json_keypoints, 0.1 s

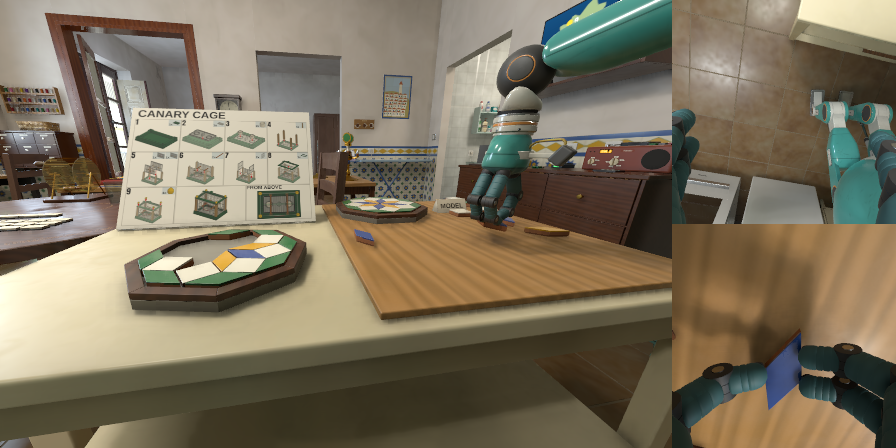R 483 -431 40, 1 1 -100, -23 97 1, 20, tips 0 -20 129, 12 18 131, -12 17 131. L 289 356 268, 0 0 -100, 0 -100 0, 126, tips 0 75 145, 12 -74 147, -12 -74 147. Base. Head -19 16. Camera 181 -30 155, 91 -31 -27, -32 -95 0
{"right": {"points": [481.7, -432.1, 159.6, 488.1, -450.4, 39.5, 478.7, -411.0, 39.8], "thumb": [0.0, -20.1, 129.5], "index": [11.5, 17.5, 130.5], "middle": [-11.5, 17.5, 130.8]}, "left": {"points": [289.5, 356.9, 388.3, 289.2, 283.3, 268.6, 289.1, 429.4, 268.0], "thumb": [0.0, 75.1, 145.4], "index": [11.5, -74.0, 146.6], "middle": [-11.5, -74.0, 146.6]}, "base": [0.0, 0.0, 0.000], "head": [-0.325, 0.278]}

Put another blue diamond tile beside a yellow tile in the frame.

{"right": {"points": [484.5, -391.9, 167.8, 487.6, -402.9, 47.6, 482.9, -377.6, 47.9], "thumb": [0.0, -14.6, 127.0], "index": [11.5, 14.1, 129.4], "middle": [-11.5, 13.1, 129.1]}, "left": {"points": [289.7, 357.1, 388.2, 289.3, 283.5, 268.5, 289.3, 429.6, 267.9]}, "base": [0.1, 0.0, 0.000], "head": [-0.323, 0.278]}
